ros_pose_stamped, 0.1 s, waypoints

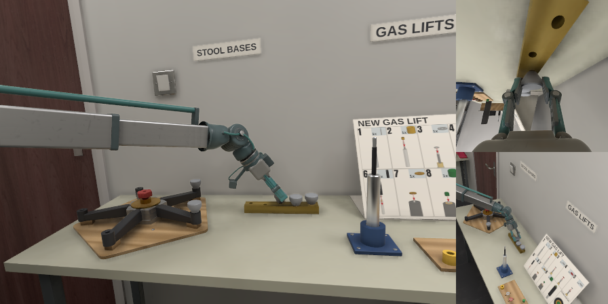R 230 -970 56, -15 -56 -81, 97 -25 0, 37. Base. Camera -498 -563 343, 93 -32 -17, -33 -94 -7
pose: {position: {x: 0.2301, y: -0.9703, z: 0.0557}, orientation: {x: 0.754, y: 0.582, z: -0.243, w: 0.185}}
gripper: {position: 0.0372}
base: {forward: 0.0000, left: 0.0000, turn_left: 0.000}

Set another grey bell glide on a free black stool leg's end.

pose: {position: {x: 0.2335, y: -0.9608, z: 0.1009}, orientation: {x: 0.752, y: 0.585, z: -0.241, w: 0.185}}
gripper: {position: 0.0007}
base: {forward: 0.0002, left: 0.0001, turn_left: 0.000}
